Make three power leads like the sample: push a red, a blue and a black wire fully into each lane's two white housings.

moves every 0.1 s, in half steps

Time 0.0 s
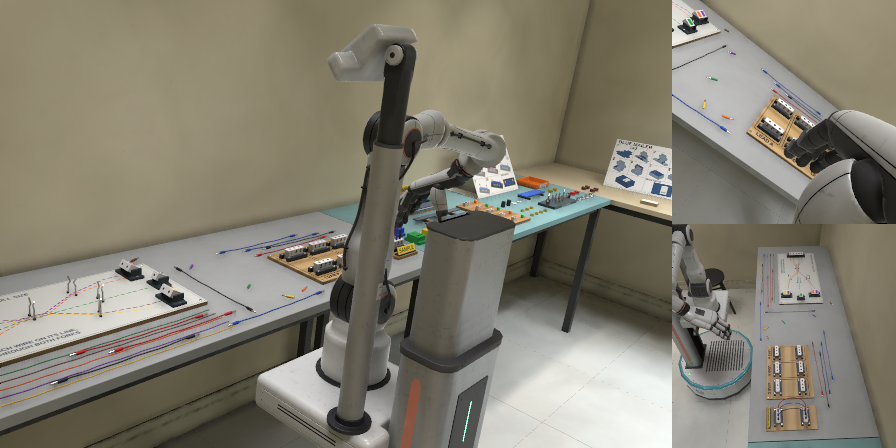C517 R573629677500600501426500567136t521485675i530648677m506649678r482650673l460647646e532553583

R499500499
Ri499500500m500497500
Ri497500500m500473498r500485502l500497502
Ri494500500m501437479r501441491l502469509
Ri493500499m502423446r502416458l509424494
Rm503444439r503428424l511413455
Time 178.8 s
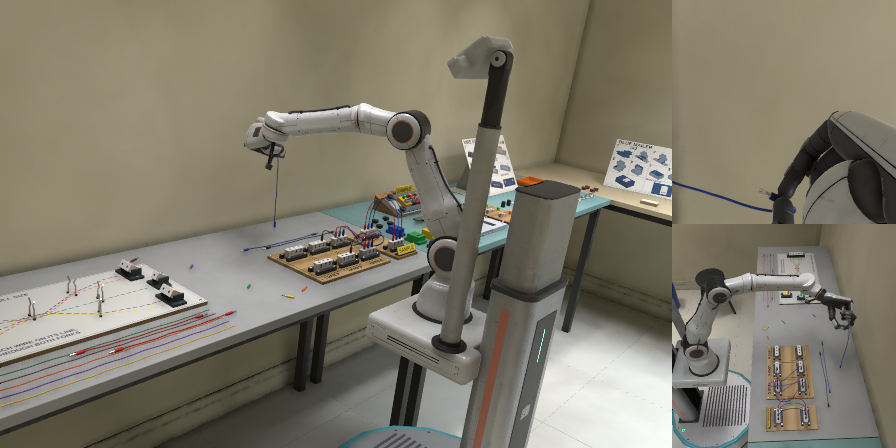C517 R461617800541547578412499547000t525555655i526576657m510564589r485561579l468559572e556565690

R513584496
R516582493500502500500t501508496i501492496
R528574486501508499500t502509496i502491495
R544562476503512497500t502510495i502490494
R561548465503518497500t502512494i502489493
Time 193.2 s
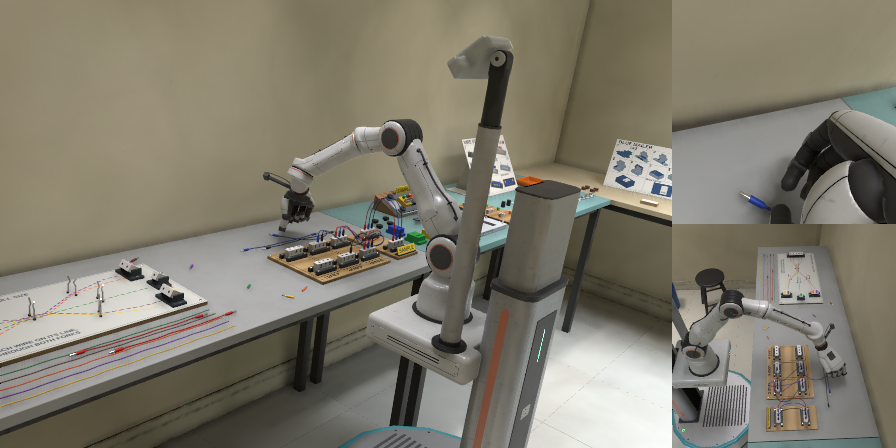C517 R475683806482598502513500599006t524547655i525587657m509561605r486557594l469556584e554573708

hold
hold
R496510501
R489522503
R483532503501502499500
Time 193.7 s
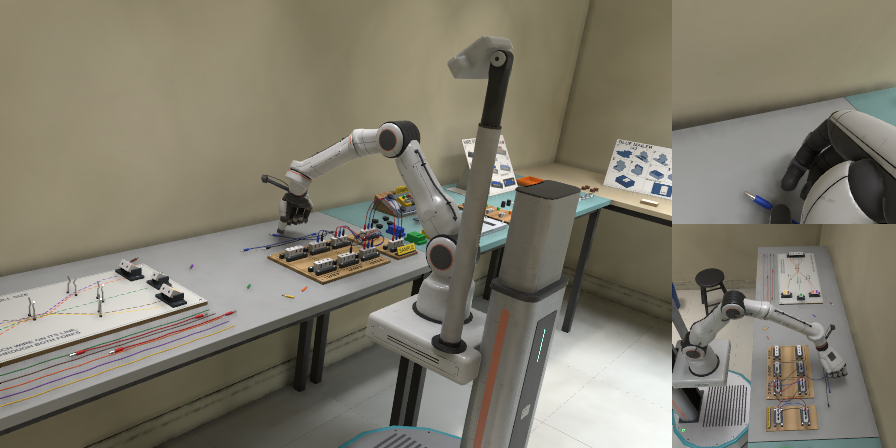C517 R473686807483598502512500599006t524547655i525587657m509561605r486557594l469556584e553575709

R483534503
R490528501
R497516500
R500506500
hold
hold
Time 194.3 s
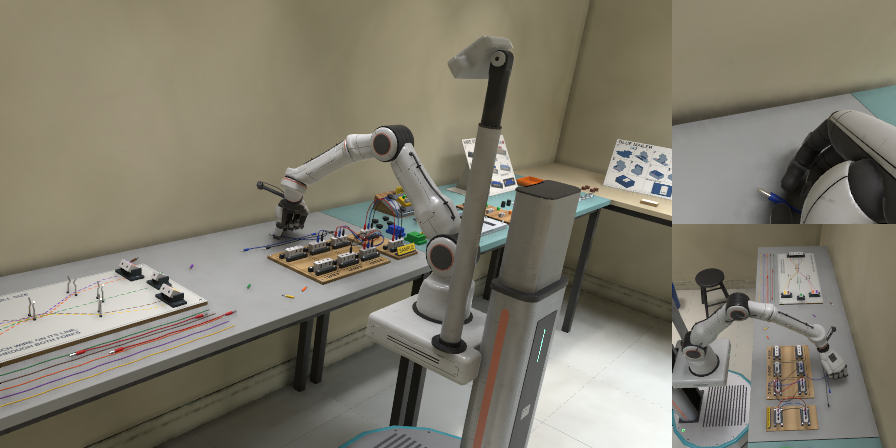C517 R471691807483599503513499599006t524547654i525587656m509561605r486557594l469556584e549579711

Rt500502500i500497500
R501502499t500504500i500495500
hold
R501500499i500495500
Rt500502500i500496500
Rt500502500i501495500
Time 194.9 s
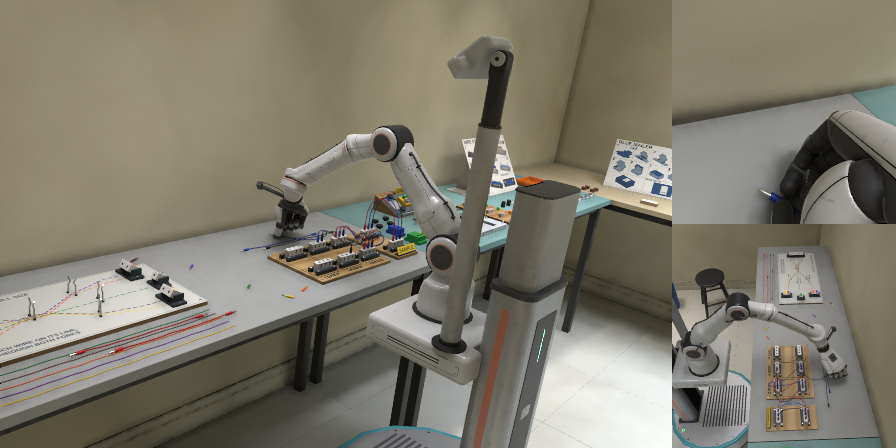C517 R471691807483599503513499599000t524551654i526581656m509561605r486557594l469556584e549579711

Rt500503500i501495500
Rt500503500
Rt500503501i500496501
Rt500501499i500498499
Rt500502499i500497498m500500497r500500498l501500498
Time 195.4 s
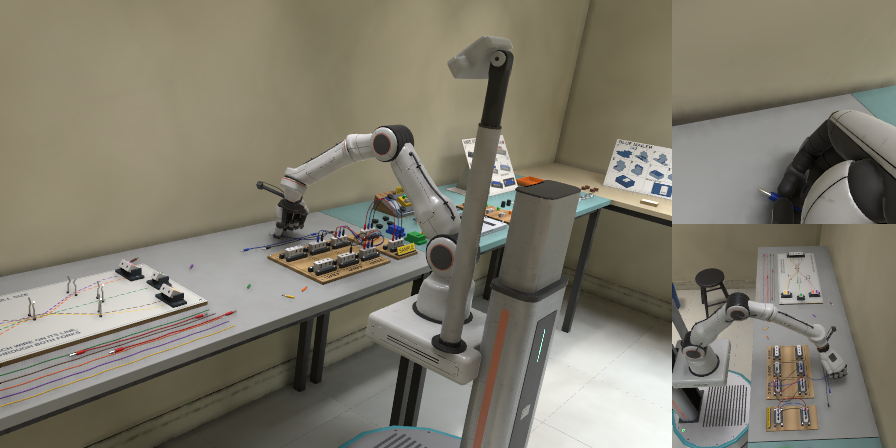C517 R471691807483599503513499599000t524554655i526577657m509561605r486557594l469556584e549579711

Rt501504498i501495497m500500496r500500496l501501497
Rm500500496l501501497
Rm500500497r500501497l500501497
hold
hold
hold
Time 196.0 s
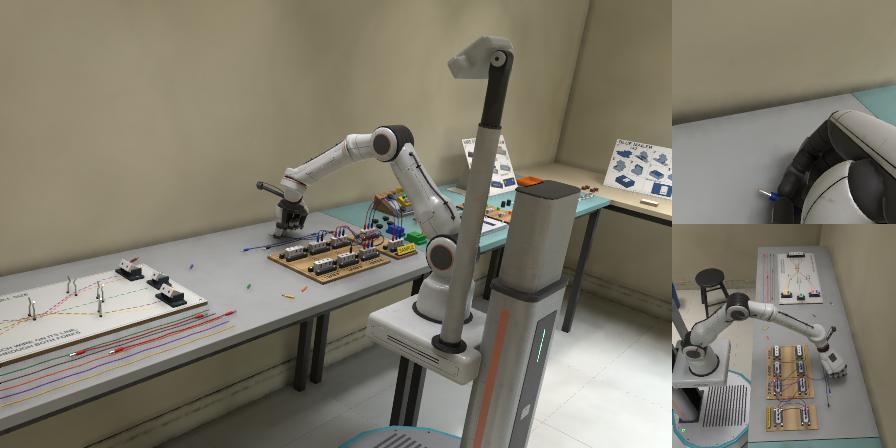C517 R471691807483599503513499599000t525554654i527576656m509562600r486558589l470557580e549579711

R503492500
R503484500
R501472501
R500464500t500505498m500500499r500500499
R501472499i500495498m500500498r500500498l501500499
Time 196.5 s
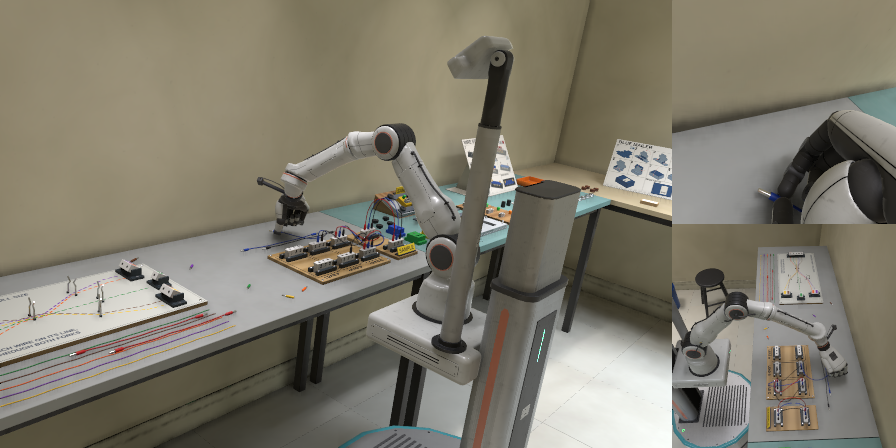C517 R471687807483599503513499599000t525554654i527576656m509562600r486558589l470557580e550577710

Rt501506498m500501497r500501497l501500498
Rm500500496r500501496l500501497
Ri501495497m500500496r500501496l500501497
Rm500500496r500501496l500501497
R501496499m500500496r500501496l500501497
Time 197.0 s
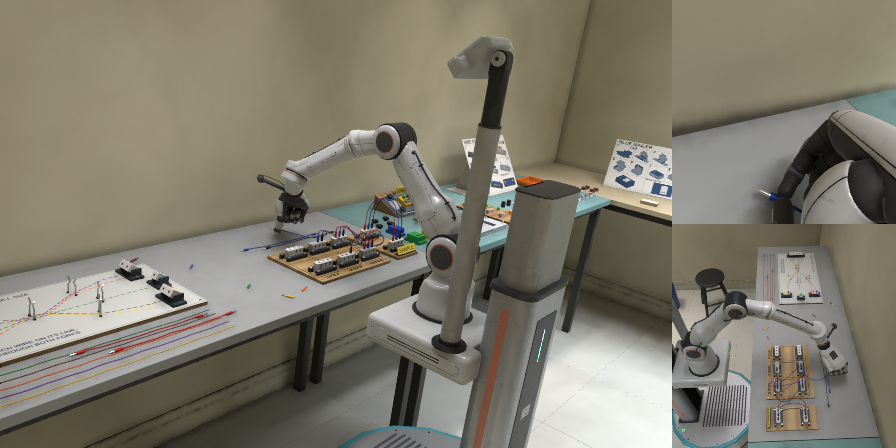C517 R471685807483599503513499599000t524554655i526576657m509562594r486559584l469558576e551577710

R506486494499500499500
R510472490500498494500m500501497r499501497l500501498
R517452483500492486500
R520438477499488479500
R521432473497484472500t501506497i501494497m500501499r500501499
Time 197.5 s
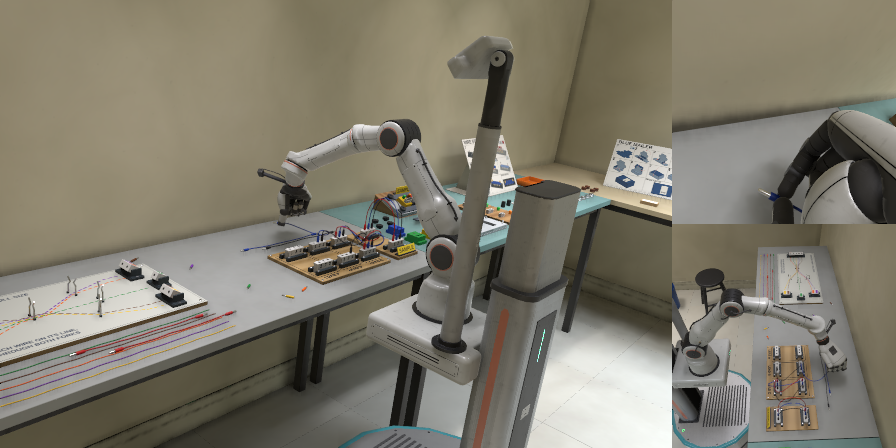C517 R474676804492600502509499600000t525554655i526576657m509563590r485560580l469559573e553573707

R521432470497482469500t501508496i502493496l501500499
R523440463499482467500t501509495i502492495
R525448458499484467500t501510495i502490495
R530462448501484467500t501511494i501489494
R534472441503482466500t502512494i502488493
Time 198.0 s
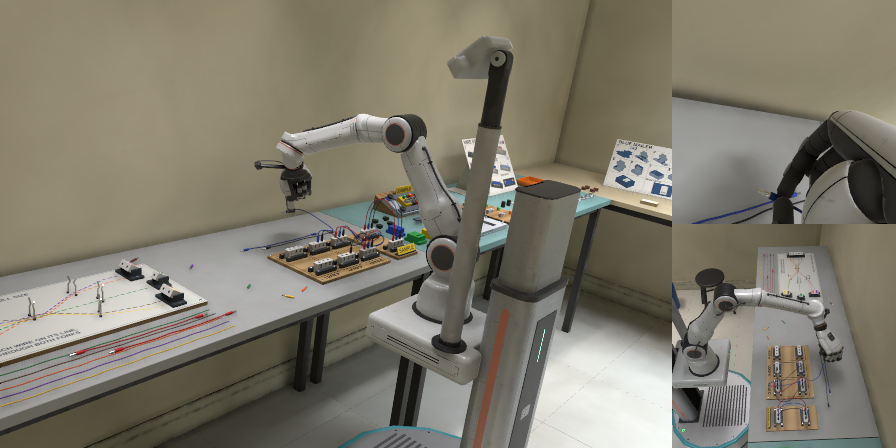C517 R482662794520598502493499600000t524555654i526576657m509564589r486561579l469559572e555568700

R535476433503482466500
R537478432503482466500
R537480432506482466500
R537480432506482466500
R537480432507484467500
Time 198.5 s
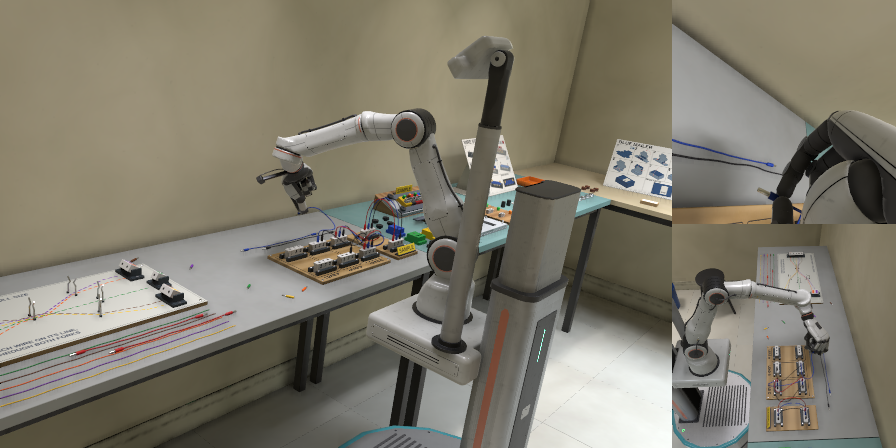C517 R493656777547588513476499597000t525555654i528576657m509564589r486561579l469559572e560563689

R539480432507484467500
R539482432510484467500
R538482431510484467500
R539484432510484467500
R542486435510482467500
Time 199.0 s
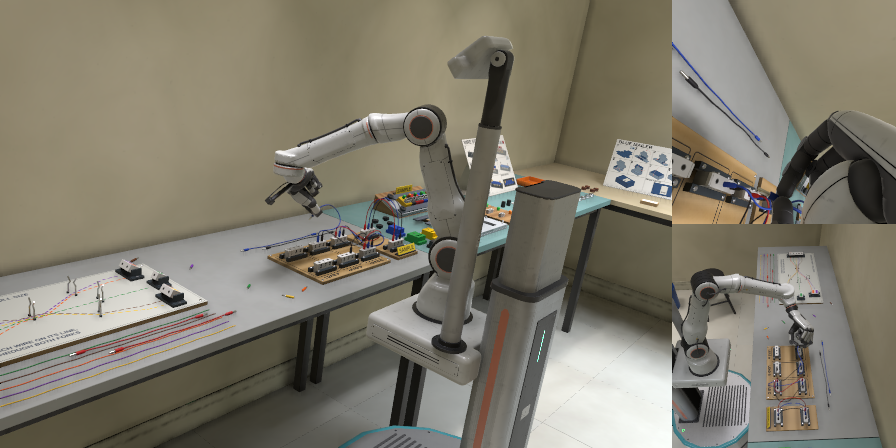C517 R503650759566569530460498592000t525555654i528576657m509564589r486561579l469559572e566558680

R549496445511484469500
R556506457514484469500
R565520474516484470500
R572530484516484473500
R574536491513488476500
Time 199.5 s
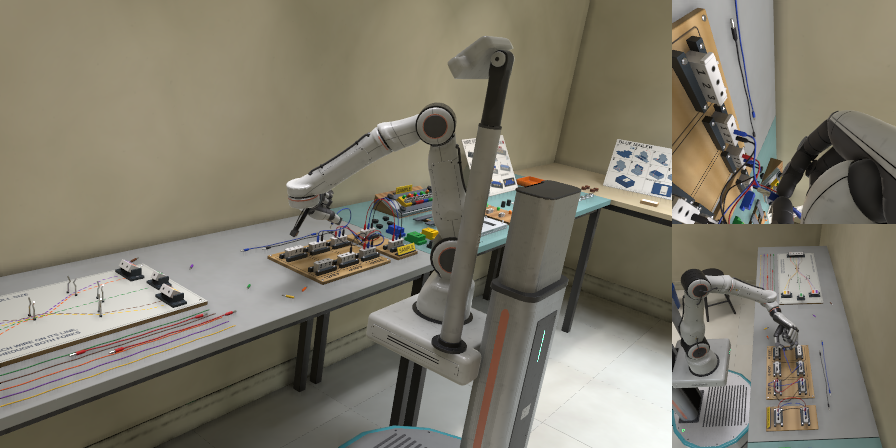C517 R519652750575545549445499584000t525555654i528576657m509564589r486561579l469559572e572556674

R565538494508492483500
R548544500504496490500
R531548503501498496500
R518550504
R510546504t501511494i501490494
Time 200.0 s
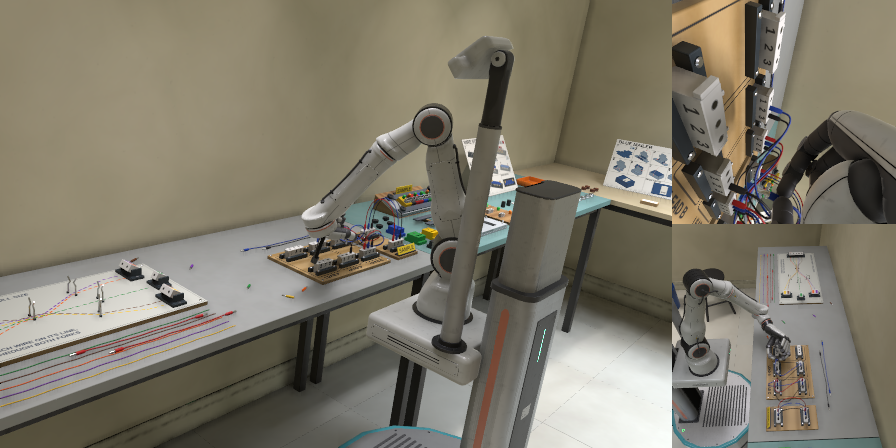C517 R530664750576536555441500581000t525555654i528576657m509564589r486561579l469559572e568557675

R506534503t501513493i501489493
R503522503t501511494i501490494
Rt501510495i501491495m500500499
Rt501506497i501494497
R503498500i501495497
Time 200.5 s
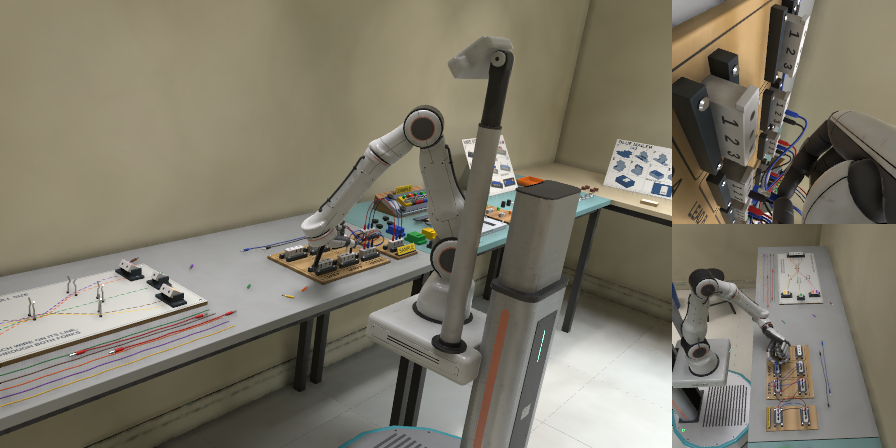C517 R531669751576536555442500581000t525554655i526576657m509564589r486561579l469559572e564559676

hold
R503500500
R504506501
R507512504
R506512503
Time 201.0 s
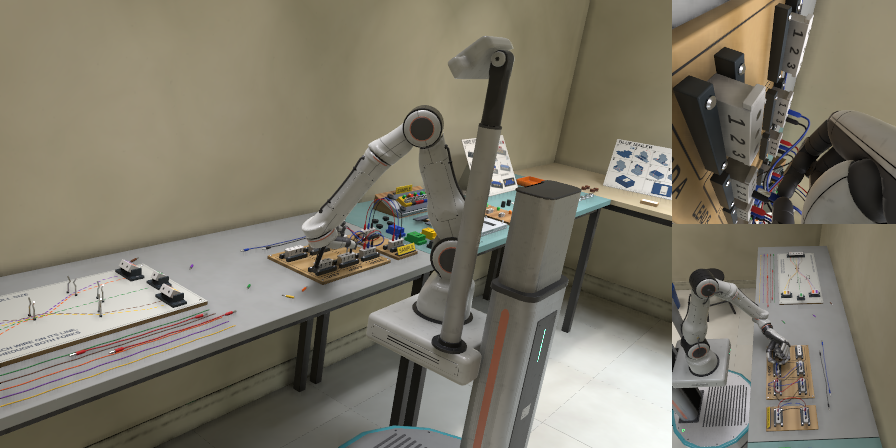C517 R532670751576536554442500581000t525554654i527576657m509564588r486561579l469559572e563559677

R503508500
R501506499
R501504501
R501502501
hold
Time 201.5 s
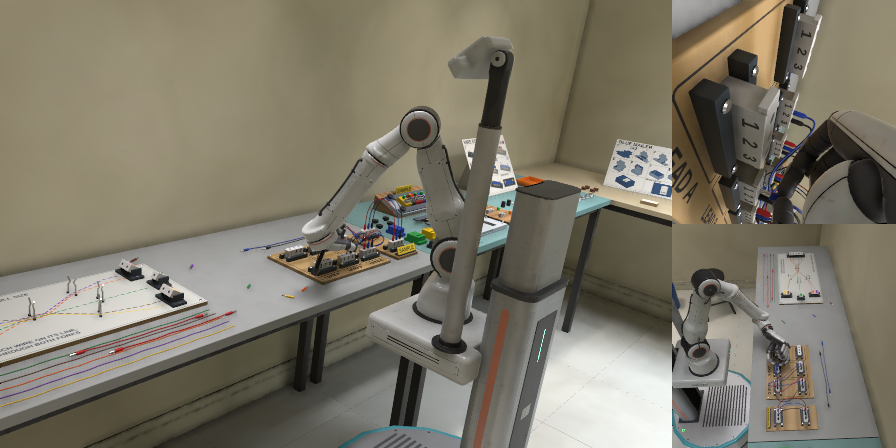C517 R532672751576536554442500581000t525554654i527576657m509564588r486561579l469559572e562560677

hold
hold
R500502497t501507497i501494497m500500501
R499506496t501510495i501490495l500500501
R497508494t502511494i502490494
R499510493t503513493i503488493
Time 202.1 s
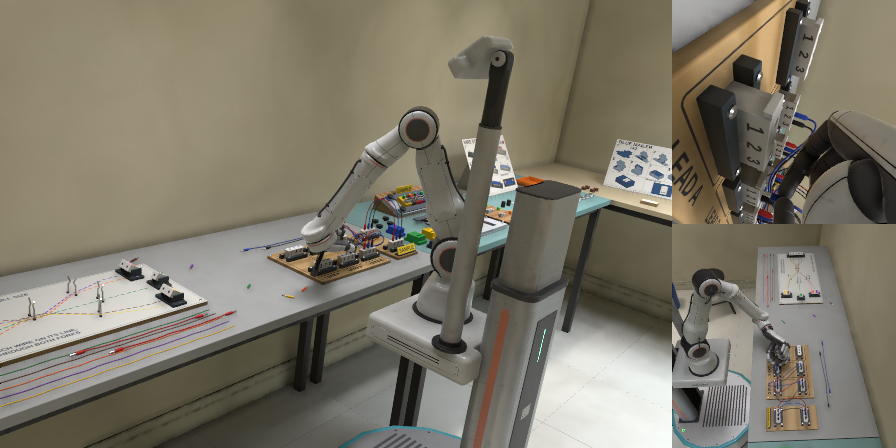C517 R531673751576536555442500581000t524555654i526576657m509564589r486561579l469559573e560560677

R501510496t503516492i503485491l501500500
R503510497t503518491i502483489
Rt504519489i502480486
R504506496t505521487i502477484
R504508496t506522487
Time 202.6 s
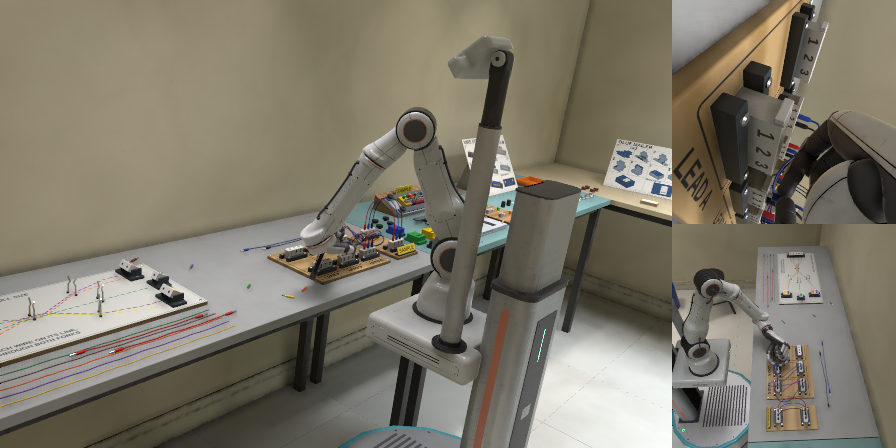C517 R531675750576536555442500581000t522556654i526576657m509564589r486561579l469559572e559561677

R503508497
R503512497
R503516497
R504518496
R506516497
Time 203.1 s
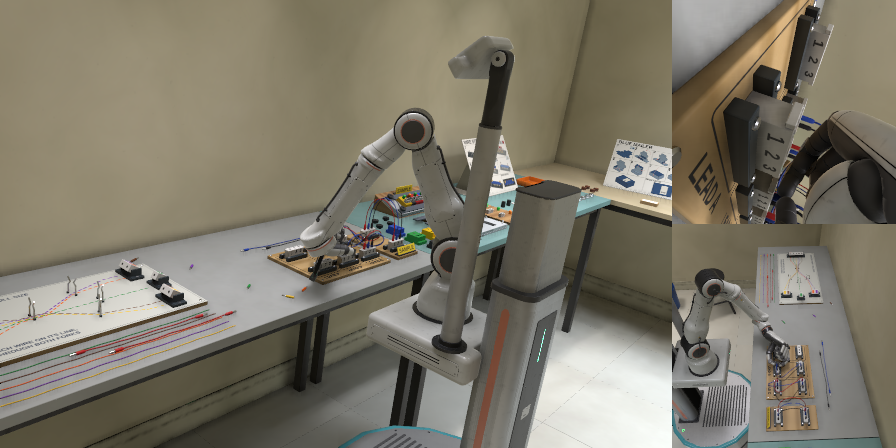C517 R531676750576536555442499581000t522556654i526577657m509564589r486561579l469559572e557562677

hold
hold
R504506499
R503502500
R503498500
R503494500
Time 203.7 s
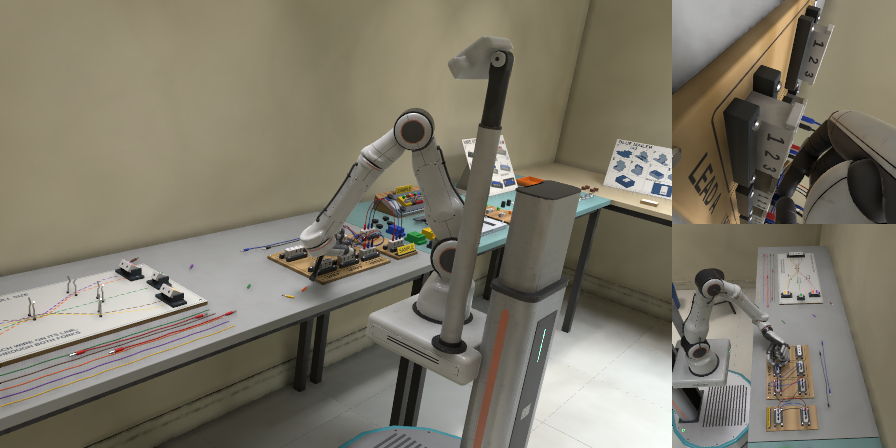C517 R531676750576536555442500581000t522556654i526577657m509564589r486561579l469559572e558561677

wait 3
R503498500
hold
hold
Rt505522486
Rt503514492i503486491
R501498499t500502499i500497499
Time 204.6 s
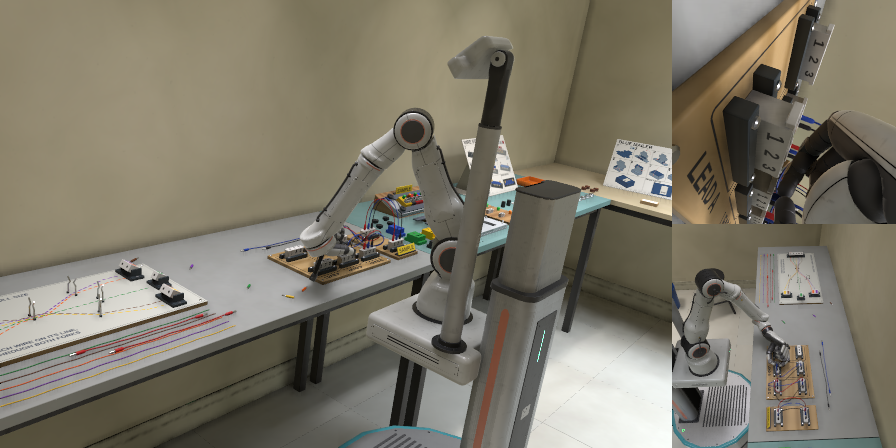C517 R531676750576536555442500581000t524556654i528577658m509564589r486561579l469559572e558561677

R501498499t499499500i499500500
Rt499498500i497501499
Rt499497500i499502499
Rt500497500i499503499
Rt500493500i498508499m500499505r500499502l501498503
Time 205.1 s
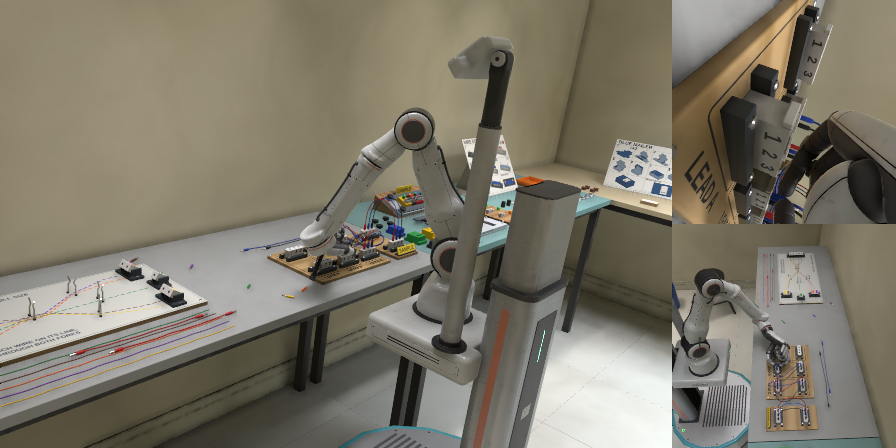C517 R531676750576536554442500581000t523553654i527579657m509564589r486561579l469559572e558561677

Rt501494500i498508500m500499508r500499505l501497504
Rm500499508r500498505l501497508
Rt501498500i500502500m499500508r500498509
Rm499501505r500499506l500500505
Rm500500503r500501505l500500504
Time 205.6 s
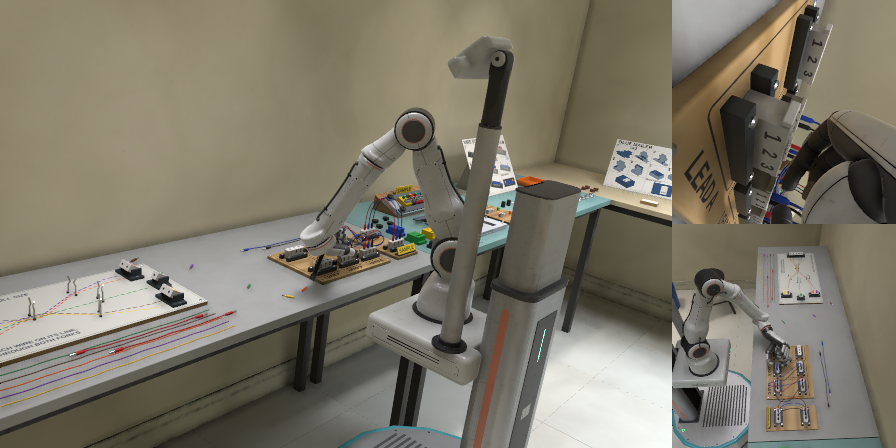C517 R531676750576536554442500581007t524547654i525587657m509563601r486558589l469556581e558561677

R500498500i500499500m500500503r500500503
R497498497r500500503l501500502
R493494493m500500503r500499502l501500501
R487490490r500499502
R483480486m500499502
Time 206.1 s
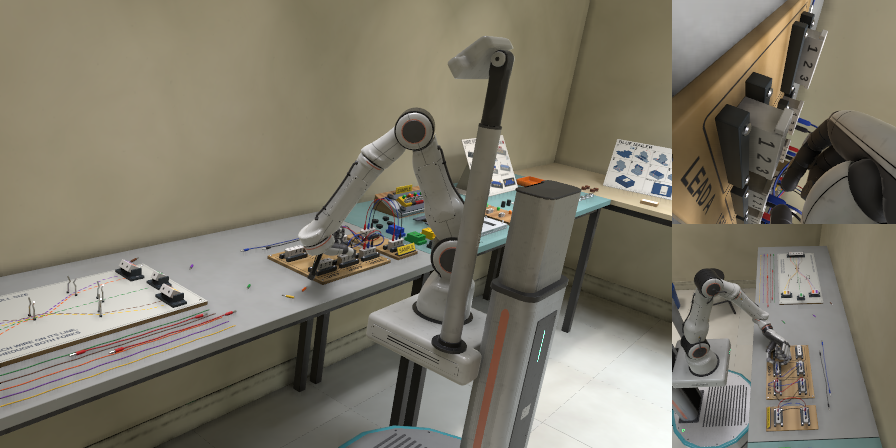C517 R529675749576536555441500581007t524546654i525587657m509562604r486558593l470556584e558561677

R476468482
R469462472497500503500
R460464458494500508500
R452474444490498513500
R446484429486498520500
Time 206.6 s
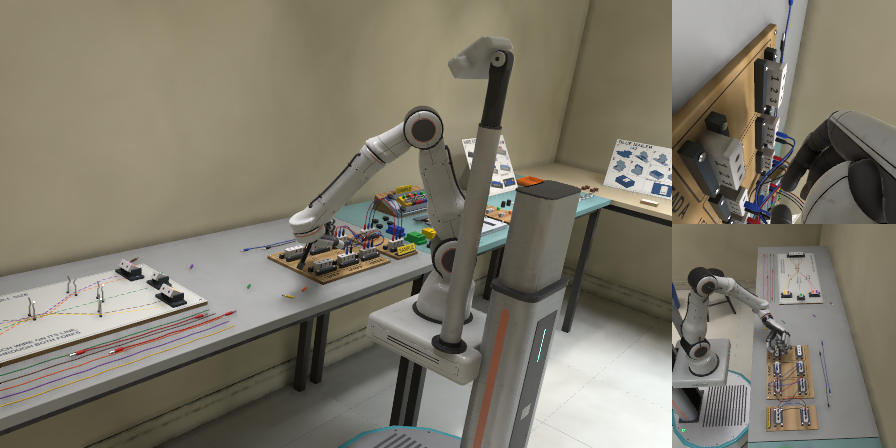C517 R519667739573542554441500580006t524546654i525587657m509561605r486557594l470556584e563559672

R446494421482498524500
R442496417480498525500
R442498417477498525500
R440498415477498525500
R443498418479498527500
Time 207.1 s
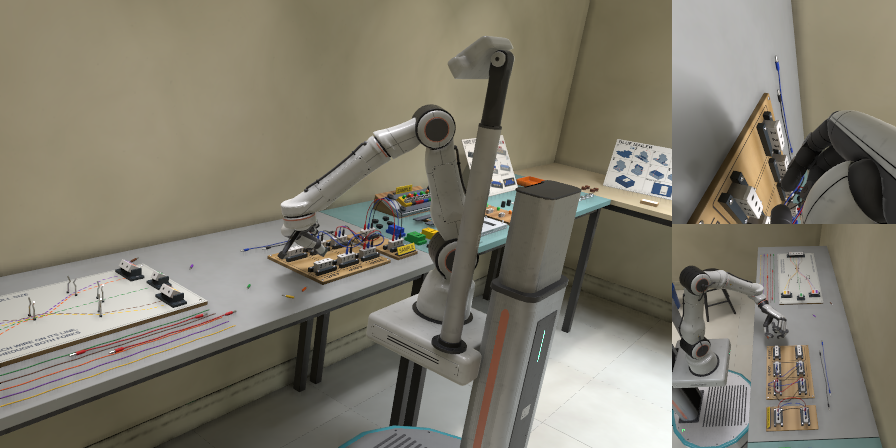C517 R502667716559566547438500579006t524546654i525587657m509561605r486557594l470556584e568557667

R443498418479498527500
R443498418476496527500
R443500418476496527500
R443500418477498525500
R442500417477498525500
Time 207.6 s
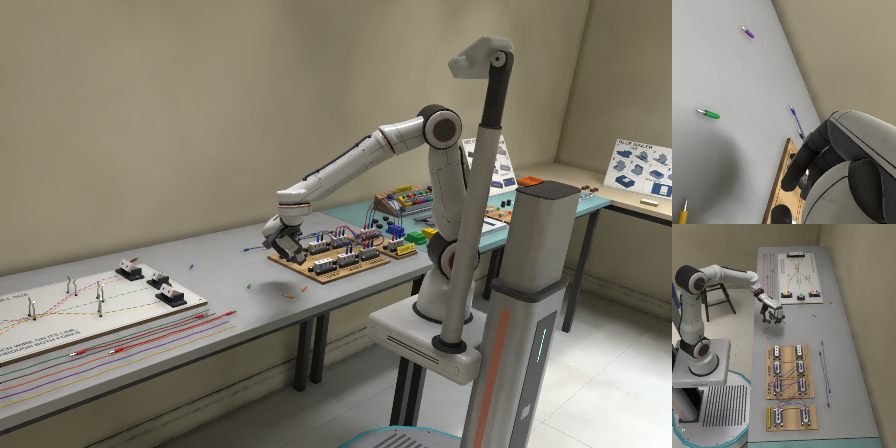C517 R485668693540585534435500576006t524546654i525587657m509561605r486557594l470556584e570556664

R442500417476496527500
R443500418475496526500
R443500418475496526500
R443502421476498527500
R443502418476498527500
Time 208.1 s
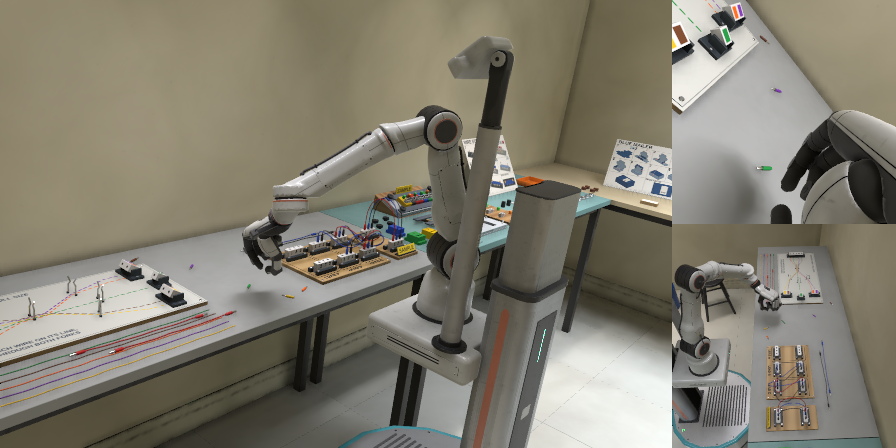C517 R468669670518597517433500574006t524546654i525587657m509561605r486557594l470556584e570557662

R443502418475496526500
R442502419475496526500
R443504421476496524500
R442504419476496524500
R445504422477496523500
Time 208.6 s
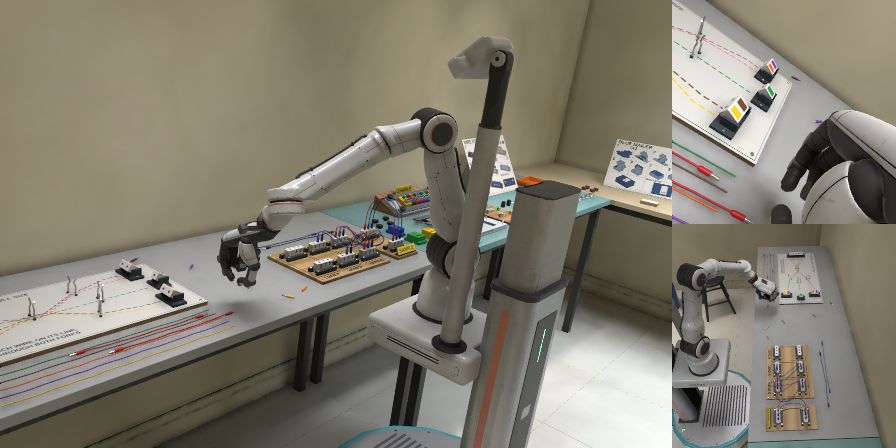C517 R451670647497600497430500572006t524546654i525587657m509561605r486557594l470556584e566558659

R453502434482498518500
R466502452489500511500
R479502470493500507500
R491500489
R499498499
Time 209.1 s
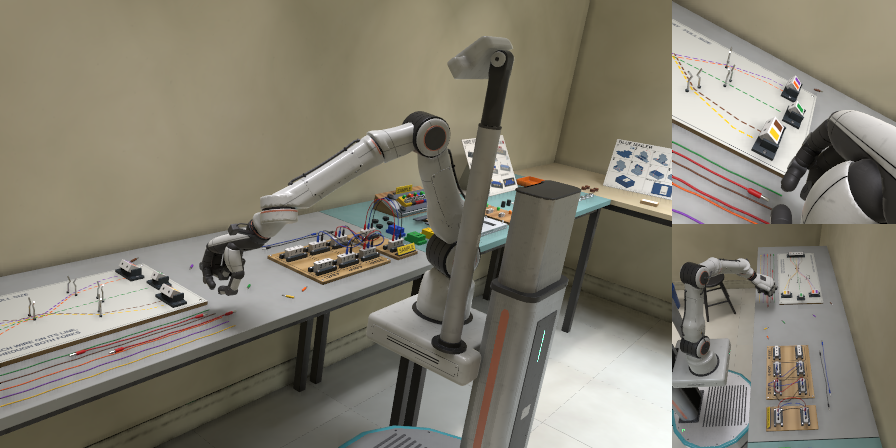C517 R442671634488599488430500571006t524546654i525587657m509561605r486557594l470556584e562560656

hold
hold
B500502500
B500510500
B500523500
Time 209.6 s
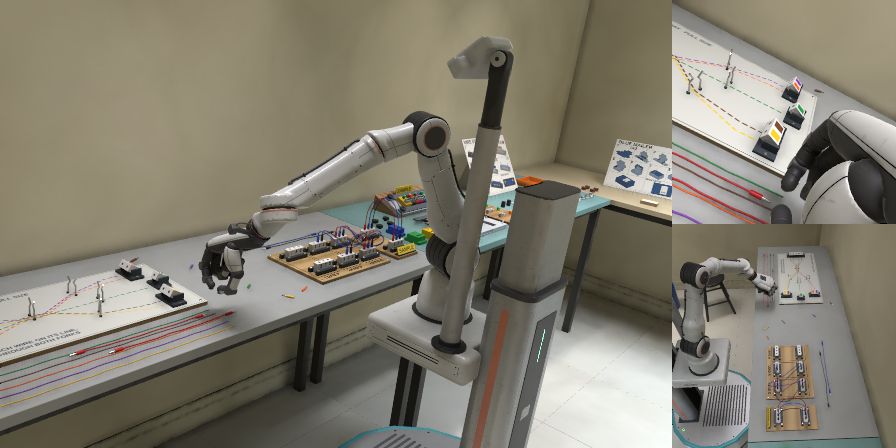C517 R441670634487598488430500571006t524546654i525587657m509561605r486557594l470556584e561560655

B501536500
B501547500
B501555500
B501561500
B501563500
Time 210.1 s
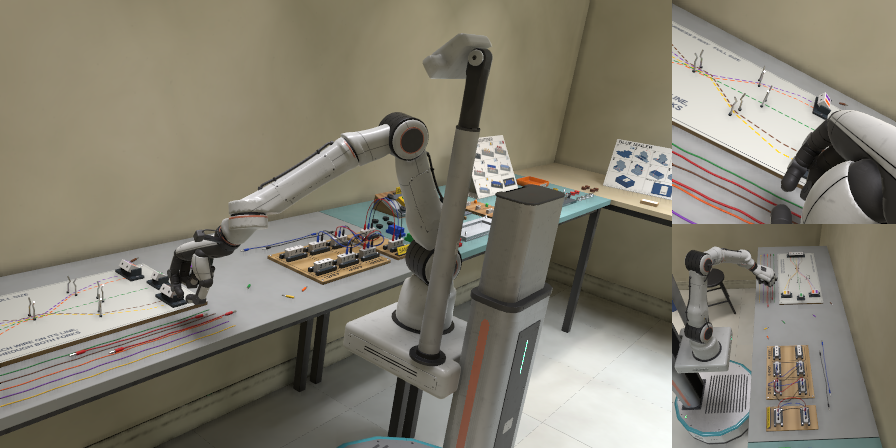C517 R423671615487598488430500571006t524546654i525587657m509561605r486557594l470556584e543560636

B501562500
B501559500
B501552500
B501543500
B500532500
